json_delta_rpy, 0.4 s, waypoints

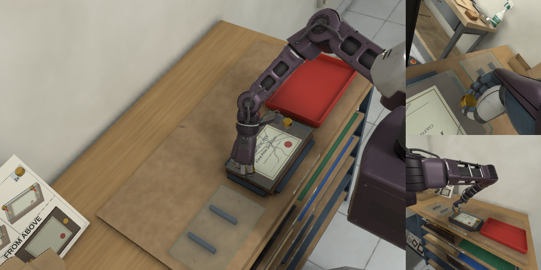R 435 -46 74, 0 0 -100, -32 95 0, 18, tips 14 25 104, 20 56 105, 5 55 105, -8 34 53, -17 33 48. Base. Camera 11 494 1089, 47 -43 -77, -79 -59 -15

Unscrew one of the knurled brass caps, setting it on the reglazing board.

{"arm": {"position": {"x": -0.3, "y": 1.0, "z": -0.1}, "rotation": {"roll": 0.2, "pitch": -0.1, "yaw": 52.9}, "grip": 0.05, "thumb": {"thumb_x": -1.0, "thumb_y": 8.8, "thumb_z": -2.8}, "index": {"index_x": -1.1, "index_y": -4.5, "index_z": -1.5}, "middle": {"middle_x": 0.5, "middle_y": -4.9, "middle_z": -1.5}, "ring": {"ring_x": 0.1, "ring_y": -0.1, "ring_z": -3.0}, "little": {"little_x": 0.3, "little_y": -0.1, "little_z": -2.7}}}
